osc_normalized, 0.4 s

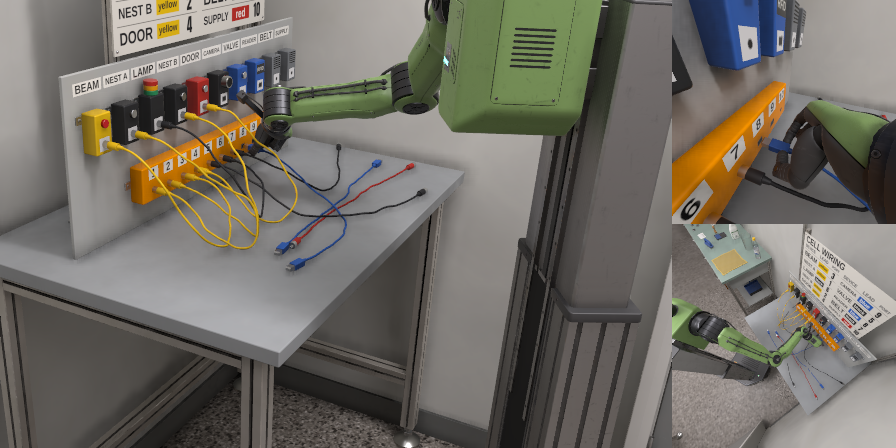R 401 -664 74, 41 -29 -86, -46 -89 8, 4, tips 19 33 107, 19 59 108, 7 45 62, -10 44 56. Base. Camera 396 1116 676, -10 -91 -40, -100 8 6

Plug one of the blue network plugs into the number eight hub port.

[0.053, -0.033, 0.002, 0.004, -0.018, 0.003, 1.00, 0.000, 0.000, 0.000, 0.000, 0.000, 0.000, 0.000, 0.000, 0.000, 0.000, 0.000, 0.000, 0.000, 0.000, 0.000]
